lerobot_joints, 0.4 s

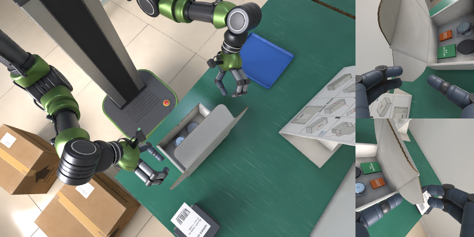R joints 5 9 107 35 -110 9, 608 -146 254, 70 40 -60, 72 -36 60, 40, tips 0 -29 129, 12 28 131, -12 28 130. L joints 10 8 100 28 -108 -23, 593 164 208, 62 -56 -55, -68 -4 -73, 40, tips 0 29 130, 12 -28 131, -12 -28 131. Torso joints 687. Base. Camera 721 -118 846, -30 16 -94, 70 70 -11
{"right_j1.pos": 5.3, "right_j2.pos": 9.3, "right_j3.pos": 106.6, "right_j4.pos": 34.9, "right_j5.pos": -110.3, "right_j6.pos": 8.6, "right_grip.pos": 32, "right_thumb_x.pos": 0.0, "right_thumb_y.pos": -29.1, "right_thumb_z.pos": 129.4, "right_index_x.pos": 11.5, "right_index_y.pos": 27.9, "right_index_z.pos": 130.6, "right_middle_x.pos": -11.5, "right_middle_y.pos": 28.2, "right_middle_z.pos": 130.4, "left_j1.pos": 9.5, "left_j2.pos": 7.8, "left_j3.pos": 100.3, "left_j4.pos": 28.4, "left_j5.pos": -108.0, "left_j6.pos": -22.6, "left_grip.pos": 32, "left_thumb_x.pos": 0.0, "left_thumb_y.pos": 29.3, "left_thumb_z.pos": 129.5, "left_index_x.pos": 11.5, "left_index_y.pos": -27.6, "left_index_z.pos": 130.6, "left_middle_x.pos": -11.5, "left_middle_y.pos": -28.1, "left_middle_z.pos": 131.2, "t1.pos": 687.5, "forward.pos": 0.0, "left.pos": 0.0, "turn_left.pos": 0.0}

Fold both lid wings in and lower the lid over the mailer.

{"right_j1.pos": 12.6, "right_j2.pos": 12.7, "right_j3.pos": 97.2, "right_j4.pos": 44.0, "right_j5.pos": -112.3, "right_j6.pos": 4.0, "right_grip.pos": 32, "right_thumb_x.pos": 0.0, "right_thumb_y.pos": -29.2, "right_thumb_z.pos": 129.3, "right_index_x.pos": 11.5, "right_index_y.pos": 28.0, "right_index_z.pos": 130.5, "right_middle_x.pos": -11.5, "right_middle_y.pos": 27.8, "right_middle_z.pos": 130.3, "left_j1.pos": 12.1, "left_j2.pos": 12.6, "left_j3.pos": 96.0, "left_j4.pos": 43.0, "left_j5.pos": -111.6, "left_j6.pos": 1.0, "left_grip.pos": 32, "left_thumb_x.pos": 0.0, "left_thumb_y.pos": 29.4, "left_thumb_z.pos": 129.4, "left_index_x.pos": 11.5, "left_index_y.pos": -27.3, "left_index_z.pos": 130.3, "left_middle_x.pos": -11.5, "left_middle_y.pos": -28.2, "left_middle_z.pos": 131.1, "t1.pos": 687.5, "forward.pos": 0.1, "left.pos": -0.1, "turn_left.pos": 0.0}
